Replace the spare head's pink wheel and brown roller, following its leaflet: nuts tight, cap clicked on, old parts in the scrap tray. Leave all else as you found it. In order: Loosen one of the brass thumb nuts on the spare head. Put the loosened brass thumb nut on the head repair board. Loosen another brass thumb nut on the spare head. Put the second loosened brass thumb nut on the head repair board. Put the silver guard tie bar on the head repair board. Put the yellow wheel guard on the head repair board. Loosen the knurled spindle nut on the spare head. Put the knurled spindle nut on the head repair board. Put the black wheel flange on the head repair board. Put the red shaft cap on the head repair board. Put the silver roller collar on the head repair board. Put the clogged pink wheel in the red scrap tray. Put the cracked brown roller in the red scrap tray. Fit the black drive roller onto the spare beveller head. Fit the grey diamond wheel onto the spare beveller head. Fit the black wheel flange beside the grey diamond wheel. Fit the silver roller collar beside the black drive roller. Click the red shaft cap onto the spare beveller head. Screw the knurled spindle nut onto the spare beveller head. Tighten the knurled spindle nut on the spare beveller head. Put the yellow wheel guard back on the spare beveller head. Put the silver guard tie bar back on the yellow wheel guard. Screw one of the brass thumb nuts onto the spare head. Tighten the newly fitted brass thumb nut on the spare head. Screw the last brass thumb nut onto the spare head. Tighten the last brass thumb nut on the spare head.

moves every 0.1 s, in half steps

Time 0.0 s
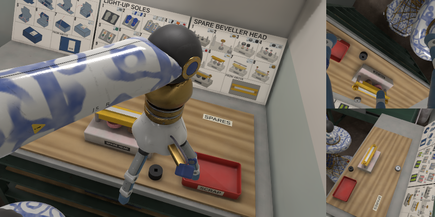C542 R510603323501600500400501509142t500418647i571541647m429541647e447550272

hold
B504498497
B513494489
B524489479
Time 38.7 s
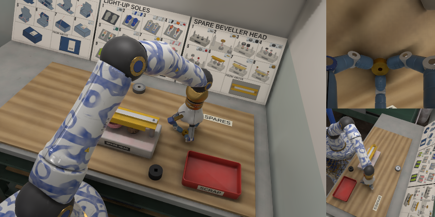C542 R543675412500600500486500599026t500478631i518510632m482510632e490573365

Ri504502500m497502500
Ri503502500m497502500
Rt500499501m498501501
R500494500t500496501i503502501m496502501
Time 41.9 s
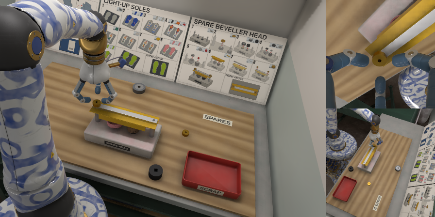C542 R464639407500600500510500401040t500472632i524514633m476514633e453549331

hold
R500500500500500500500
R499504502
R499514502
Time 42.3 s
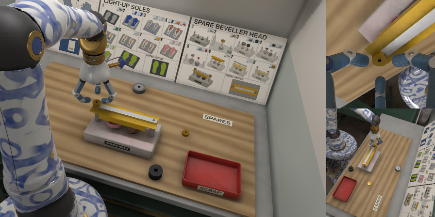C542 R463639407500600500510500401040t500472632i524514633m476514633e453549331

R497520500
R498520499
R500516500
R500514500
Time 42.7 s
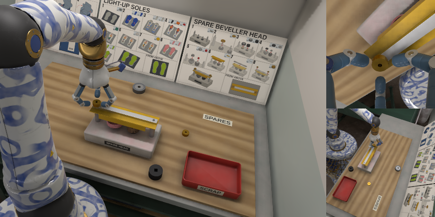C542 R463643407500600500510500401040t500472632i524514633m476514633e452549332

R500512500
hold
hold
hold
Rt500506500i496497500m505498500
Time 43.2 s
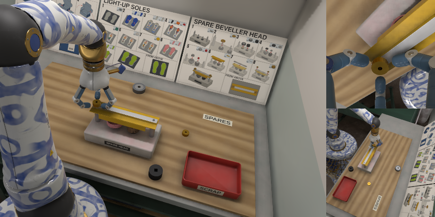C542 R463645407500600500510500401040t500472632i524514633m476514633e451550333

hold
Rt500506500i495497500m505498500
Ri495498500m504497500
Rt500502500i495498500m504497500
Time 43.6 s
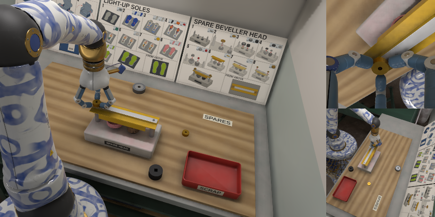C542 R463645407500600500510500401029t500478632i520511633m480512633e451550333

Rt500502500
Rt500499500i499499499m501499499
Rt500507495i489493492m511494492
Rt500511493i484491488m515491488
Rt500508495i488493491m512493492
Rt500508496i487492491m512493492
Rt500509495i486492490m513493491
Rt500508495i487493491m512493492
Rt500507496i489493492m510494493
Rt500506497i490494493m509494494
